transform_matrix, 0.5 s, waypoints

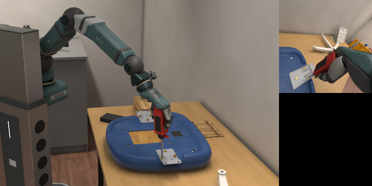R -24 -702 217, 12 -7 -99, -32 -95 2, 36, tips 11 21 124, 22 70 125, 5 74 125. Base. Camera -1139 -1267 787, 81 48 -34, 52 -85 3
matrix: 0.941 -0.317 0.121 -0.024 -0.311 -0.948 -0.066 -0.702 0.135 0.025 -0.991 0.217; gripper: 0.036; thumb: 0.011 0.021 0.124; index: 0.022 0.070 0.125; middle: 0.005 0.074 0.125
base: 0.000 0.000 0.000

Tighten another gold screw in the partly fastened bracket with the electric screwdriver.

matrix: 0.938 -0.323 0.126 -0.024 -0.317 -0.946 -0.062 -0.701 0.139 0.019 -0.990 0.214; gripper: 0.020; thumb: 0.026 0.058 0.110; index: 0.020 0.045 0.116; middle: 0.004 0.056 0.119
base: 0.000 0.000 0.001
